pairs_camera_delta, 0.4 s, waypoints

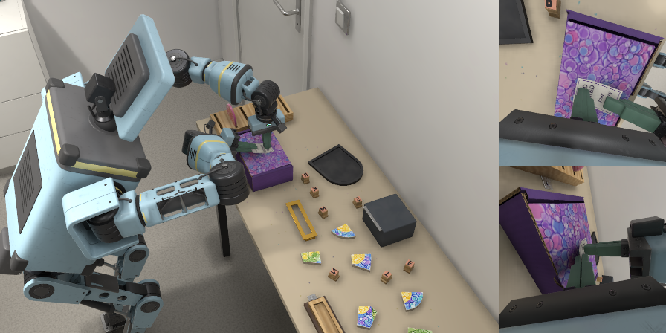R 9 -61 1970, 88 5 48, 35 -75 -56, 0. L 56 -73 1984, 4 71 71, -94 27 -22, 0. Base. Camera 1455, -4 -70 -72

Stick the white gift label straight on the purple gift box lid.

R: position x=+0 y=+0 z=+0 rotation rx=+0.0 ry=-0.1 rz=+0.0 grip=+8 | L: position x=+1 y=+3 z=+5 rotation rx=+0.0 ry=+0.0 rz=-0.4 grip=+1
